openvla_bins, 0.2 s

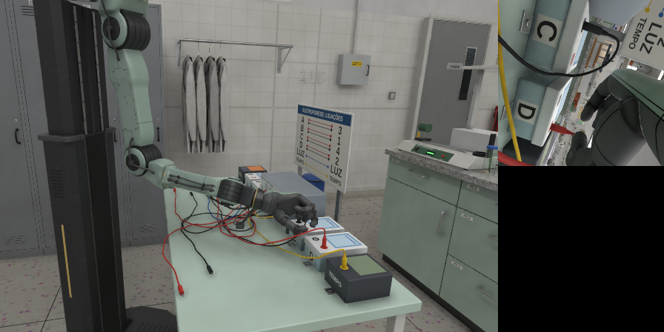R 182 181 971, 66 50 -56, 73 -23 65, 9, tips 22 36 128, 23 77 130, 8 52 90, -13 48 79. Base. Camera 528, 3 -97 -25

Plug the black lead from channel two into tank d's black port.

116 119 121 151 143 128 19 128 128 128 128 128 128 128 128 128 128 128 128 128 128 128
